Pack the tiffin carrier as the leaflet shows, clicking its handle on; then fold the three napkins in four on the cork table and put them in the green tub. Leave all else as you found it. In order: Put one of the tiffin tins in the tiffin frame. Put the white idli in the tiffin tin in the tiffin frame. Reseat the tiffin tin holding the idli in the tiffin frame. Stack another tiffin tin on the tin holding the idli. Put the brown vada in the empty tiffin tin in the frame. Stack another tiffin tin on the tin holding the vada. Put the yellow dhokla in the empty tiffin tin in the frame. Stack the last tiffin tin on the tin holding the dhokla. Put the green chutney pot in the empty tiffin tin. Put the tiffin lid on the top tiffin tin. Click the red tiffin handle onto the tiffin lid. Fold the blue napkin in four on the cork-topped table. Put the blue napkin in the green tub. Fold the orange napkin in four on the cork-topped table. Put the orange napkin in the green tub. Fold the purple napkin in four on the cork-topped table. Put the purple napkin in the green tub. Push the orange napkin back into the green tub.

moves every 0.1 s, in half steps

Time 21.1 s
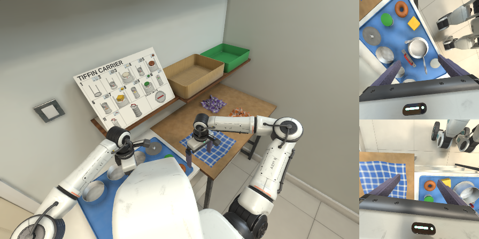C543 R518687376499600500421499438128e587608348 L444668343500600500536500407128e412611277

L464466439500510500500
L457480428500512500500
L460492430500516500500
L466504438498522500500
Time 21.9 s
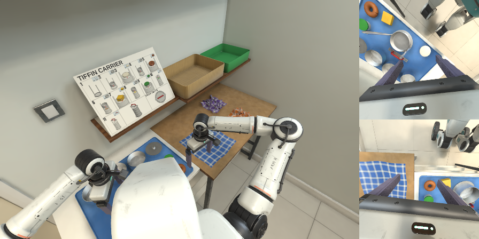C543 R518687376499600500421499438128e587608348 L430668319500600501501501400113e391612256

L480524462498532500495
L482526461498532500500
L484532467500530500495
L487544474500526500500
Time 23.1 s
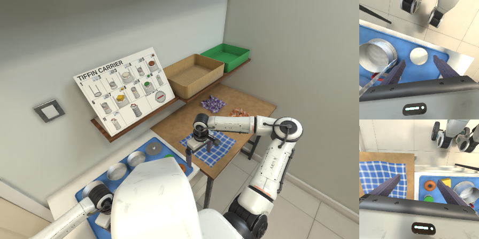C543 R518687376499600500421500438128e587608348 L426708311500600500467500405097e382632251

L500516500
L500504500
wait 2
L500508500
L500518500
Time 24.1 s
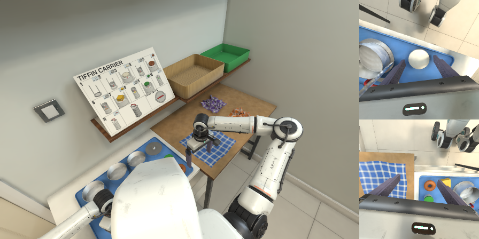C543 R518687376499600500421500438128e587608348 L426718311500600500468500405097e381638252

L500528500e500506502
L502516500
L500508500
hold
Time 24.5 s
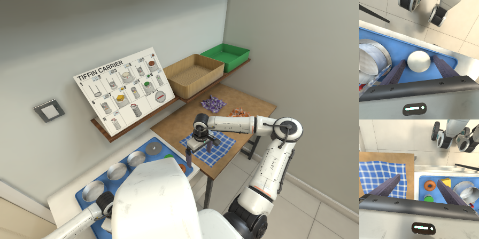C543 R518687376499600500421500438128e587608348 L426722311500600500468500405097e382639253

hold
L500500500500500500497
L500500500500500500496
hold
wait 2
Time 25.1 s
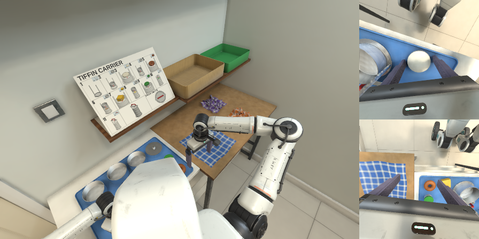C543 R518687376499600500421500438128e587608348 L426722311500600500468500405093e382639252

L500498500500500500497
hold
L500500500500500500497
hold
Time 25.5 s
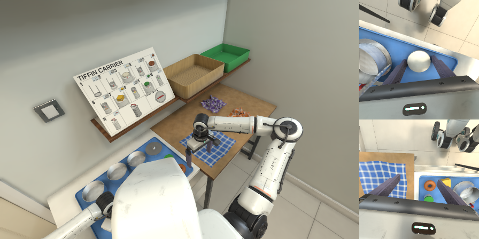C543 R518687376499600500421500438128e587608348 L426722311500600500468500405087e382639252

L500500500500500500497
L500500500
L500500500500500500497
hold
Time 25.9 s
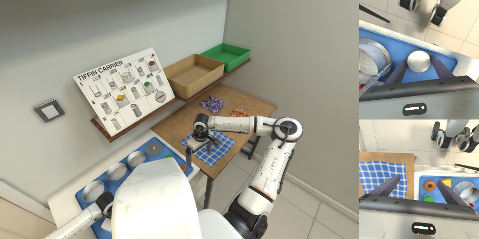C543 R518687376499600500421500438128e587608348 L426722311500600500468500405081e382639252

L500500500500500500497
hold
L500500500500500500497
hold
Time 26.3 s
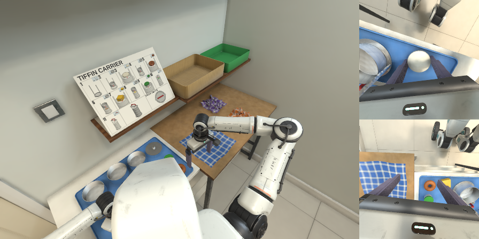C543 R518687376499600500421500438128e587608348 L426722311500600500468500405075e382639252

L500500500500500500497
hold
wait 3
L500484500
L500466500
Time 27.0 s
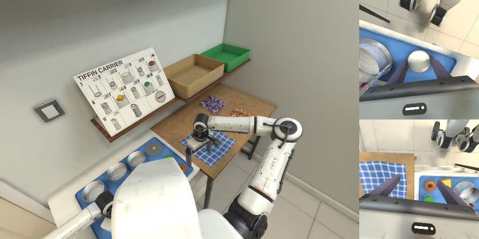C543 R518687376499600500421500438128e587608348 L426720311500600500468500405073e382638252

L500446500
L500428498
L500416498
L498412499
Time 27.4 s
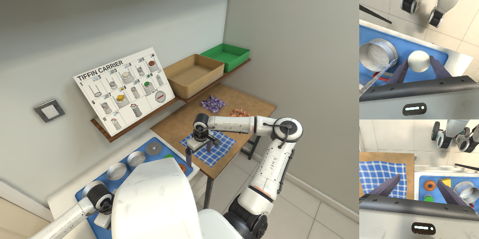C543 R518687376499600500421500438128e587608348 L426703310500600500467500405073e381631250

L498412500
L500412502500498500500
L503414503500492500500e512452499
L504414507500484500500
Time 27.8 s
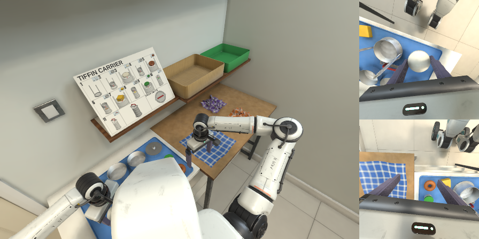C543 R518687376499600500421500438128e587608348 L426684311500600501472501404073e383622249

L505414511500480500500
L506416515498476500500
L509422520498474500500
L516434529500474500500
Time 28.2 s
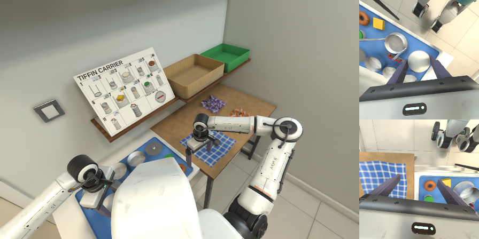C543 R518687376500600500421500438128e587608348 L428665315500600500490500400073e388612252

L524456546500472500500
L532478560500470500500
L536494571500470500500
L539500575502470500500e558488558
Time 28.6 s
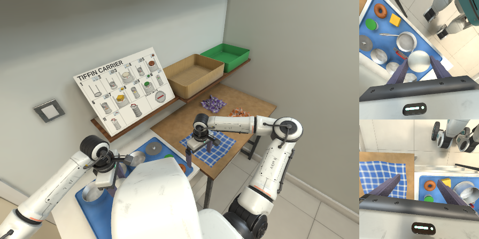C543 R518687376500600500421500438128e587608348 L435661329500600499513499401073e398608263

L542502576502470501500
L541502574502470501500
L535512565502474500500
L528528553502478500500
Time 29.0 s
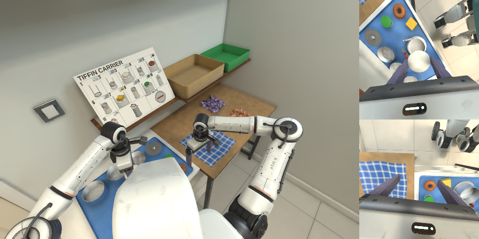C543 R518687376500600500421500438128e587608348 L444663344500600499534499406073e412608275

L516554533502486501500
L507572513
L501576504
L498570500
